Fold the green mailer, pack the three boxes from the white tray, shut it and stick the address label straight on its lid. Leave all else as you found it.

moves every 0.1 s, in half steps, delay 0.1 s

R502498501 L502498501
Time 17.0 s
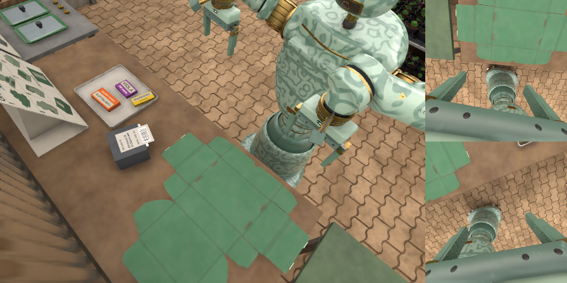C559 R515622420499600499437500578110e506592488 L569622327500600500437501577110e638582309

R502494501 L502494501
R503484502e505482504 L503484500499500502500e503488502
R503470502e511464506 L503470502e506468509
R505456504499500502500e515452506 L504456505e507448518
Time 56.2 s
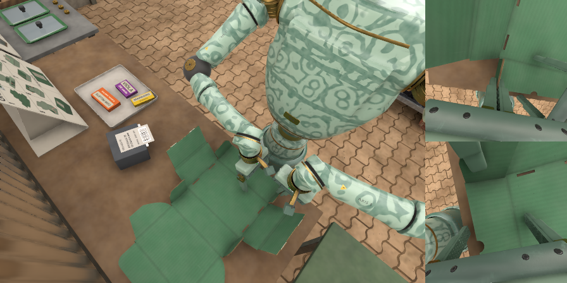C559 R553689330529594480432505427100e498635402 L568677315502598520424489564002e632612276

R499482499475498523500 L484498482536500462500
R494480497473500524475 L484502482533500465500
R496482496475500523500 L484506485528500471500
R500484497476500522472 L486508488522500477500
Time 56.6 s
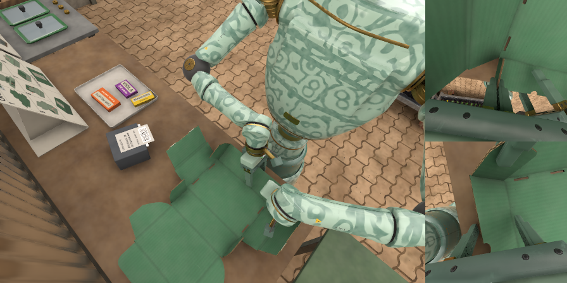C559 R553687330515593465433484428060e498636404 L564675312524588542423492563002e621611278

R499486499478500520500 L491510490518500481500
R499490499481500518482 L493510493513498488500
R497492497487500512500 L496510496507498493500
R500496497493500507486 L499510499501498499528
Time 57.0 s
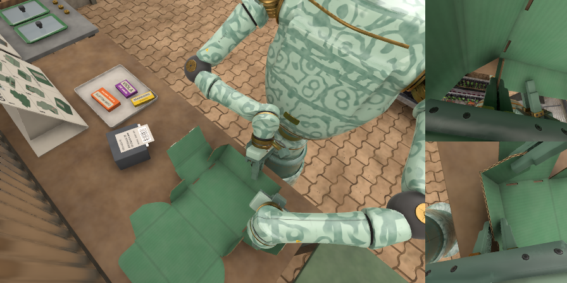C559 R552684329501587451437462432014e499638406 L562675309537575554422494562002e611611282

R495494494 L500508500
R497502497507498496500 L497498500
R491502490515500489500 L493472490494500505500
R485502487520500484500 L488454484493500507500
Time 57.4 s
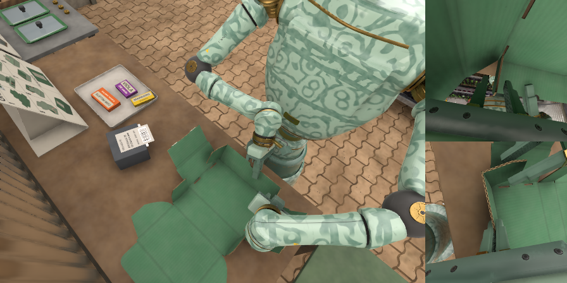C559 R551682328498585447438458434003e499638406 L561676309537575555421494561030e610612283

R488502490516500488500 L491464487
L497486494
hold
hold
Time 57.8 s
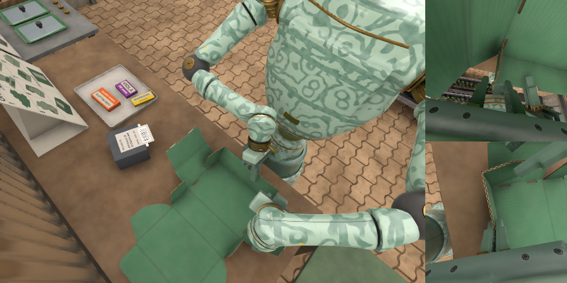C559 R550681326505589455436468430002e497635404 L560669307535577553422494562030e611607281

R495502494515500489500 L476488476497524511508
R492496488526500478500 L451478453496550522517
R489496488529500476500 L442476442496560528500
R491498490525500477500 L446480444495560529511
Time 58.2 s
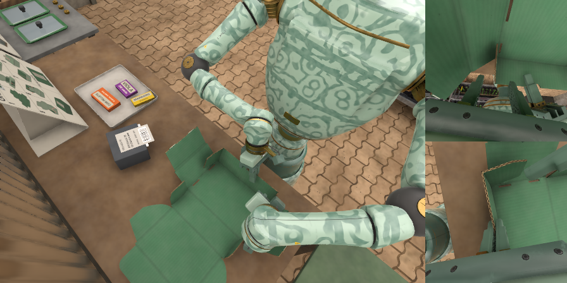C559 R549681325512592462434479428002e496632402 L555667302537581545434489574047e605606283

R495500494521500481500 L453484448493562531500
R497502497515500486500 L461492454495562529513
R499502499 L466502458495562529500
R500504500503500497500 L470508462494562529513e501524507
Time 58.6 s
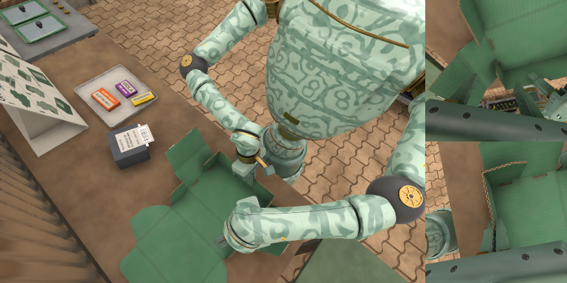C559 R547681323525594477433500426002e496629398 L544664290533591524481481596071e597605288

L473510465494560529500
L475512466493560531513
L475514466493562531500
L473514468493562528513
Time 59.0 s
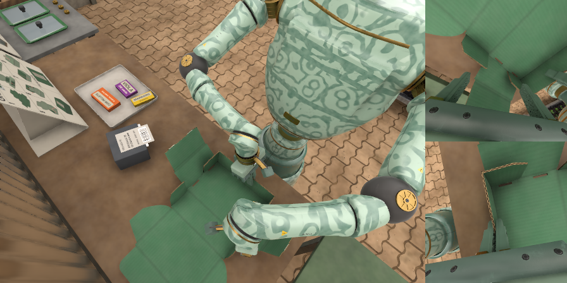C559 R547681323526594477433500426002e496629398 L538666283522597510522485596097e599609288

L473512471495560529500
L474510472495556527500
L485506481496536517500
hold
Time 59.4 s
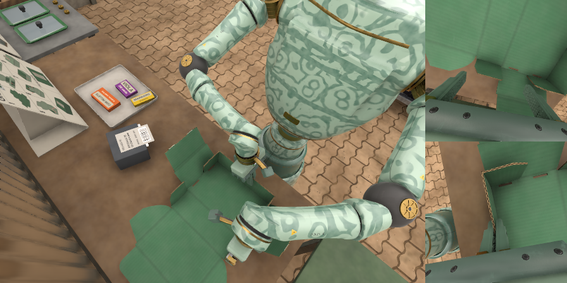C559 R547681323526594477433500426002e496629398 L533668277503600501563497577110e603615288

hold
hold
L497538497
L494576497
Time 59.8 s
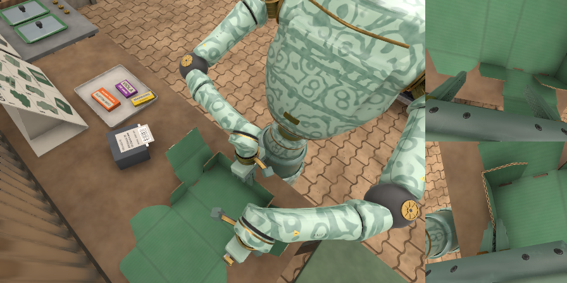C559 R547681323526594477433500426002e496629398 L532668276501600500568500574110e604615287

L499580501
R500504500 L505560509500500503500
L514532515
L518506519
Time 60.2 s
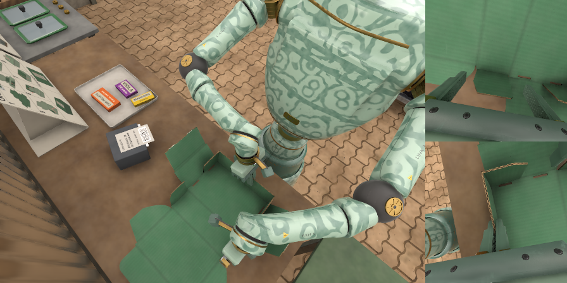C559 R547681323526594477433501426002e496629398 L532683276500600500568500574110e603621291

L515486516
L512478513
L514474515
L516472520
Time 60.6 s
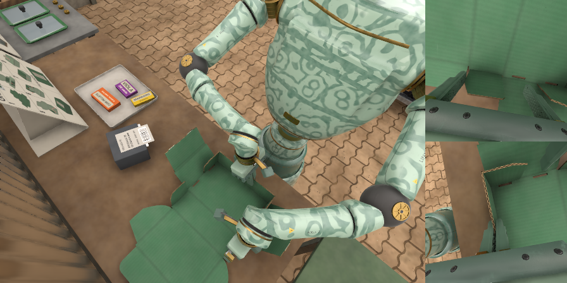C559 R547681323526594478434501425002e496629398 L535681280499600500567501574110e608622289

L520474522
L522476526501500499494
L523480528
L524486529503500497491
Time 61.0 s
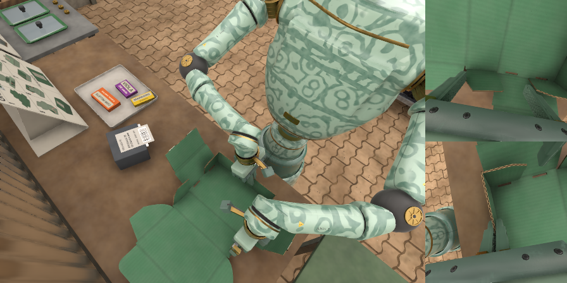C559 R548681323527594479434502424002e496629398 L538675283498600498567502574107e612622286

L524492529
L524496529504500496493
L526502531
L526508531504500496494
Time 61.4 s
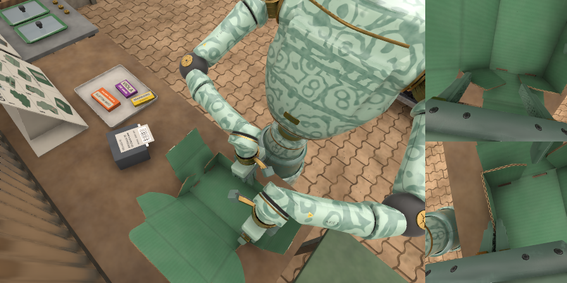C559 R548681324527594479435502424002e496629398 L542672288498600498567503574092e616621284

L524514529
L521520529506500495489
L516522526
L509524522507500496492
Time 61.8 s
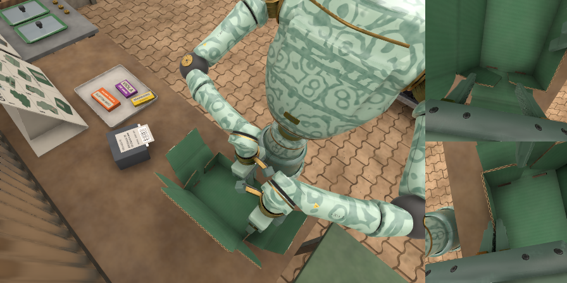C559 R548681324527594478435502424002e496629398 L547672293498600497567503574076e620621283

L504524513
L501522507
L498520504
hold
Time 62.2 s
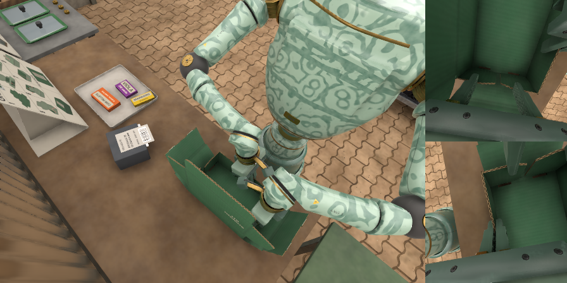C559 R548681323526594478434501425002e496629398 L548673297498600498567503574067e620622283

L500518500504502496500
L500518500
hold
R496504498501504501522
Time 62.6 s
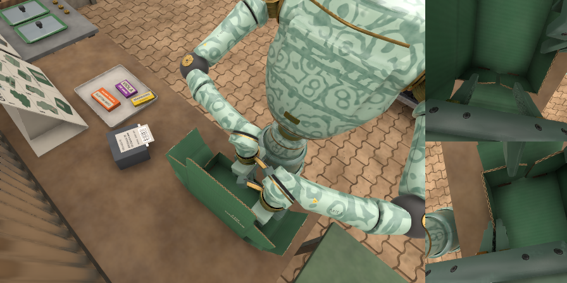C559 R548681323526594478434501425002e496629398 L548673297498600498567503574067e620622283

hold
hold
hold
R499500499500500500505
